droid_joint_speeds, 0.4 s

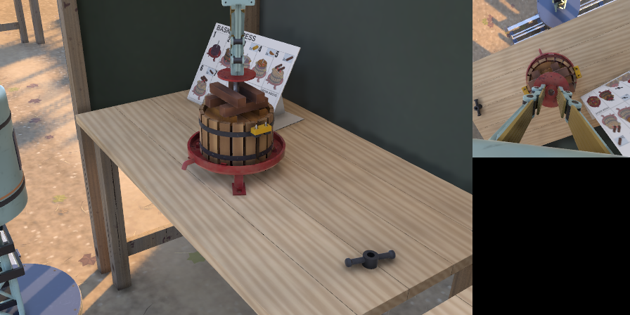R joints 28 31 105 0 45 1, 674 -348 1075, 0 0 -100, 49 87 0, 32. Torso joints 153. Camera -70 -1513 1531, 47 74 -47, 84 -54 0

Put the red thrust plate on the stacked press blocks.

[0.00, 0.07, 0.05, 0.00, -0.12, 0.00, 1.00, 0.000]
